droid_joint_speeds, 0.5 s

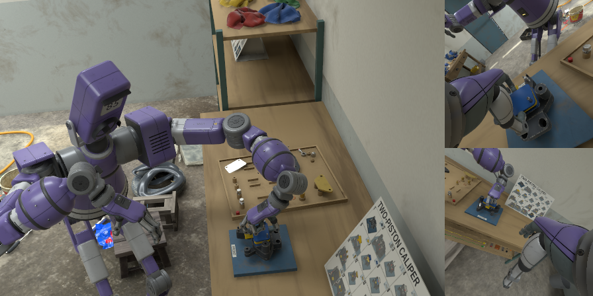R joints 130 42 -65 111 -88 81 -156, 481 -55 1089, 0 1 -100, 67 74 1, 96, tips 15 -12 123, 21 106 124, 4 106 125, -13 107 122. L joints -47 130 68 61 136 -94 -115, 528 321 899, 5 1 -100, 52 85 3, 32, tips 16 -15 109, 16 -78 110, 6 -45 63, -10 -43 56. Torso joints 344. Base. Camera 1479 -371 2014, -71 43 -55, 56 83 -7

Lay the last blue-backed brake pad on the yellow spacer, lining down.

[0.00, 0.00, 0.00, 0.00, 0.00, 0.00, 0.00, 0.00, 0.000, 0.000, 0.000, 0.000, 0.000, 0.000, 0.000, 0.000, 0.000, 0.000, 0.000, 0.000, 0.19, -0.07, 0.01, 0.09, 0.02, -0.11, 0.16, 0.66, 0.000, 0.003, 0.000, 0.000, -0.002, 0.000, 0.000, 0.002, 0.010, 0.000, 0.002, 0.008, 0.000, 0.000, 0.000, 0.000]
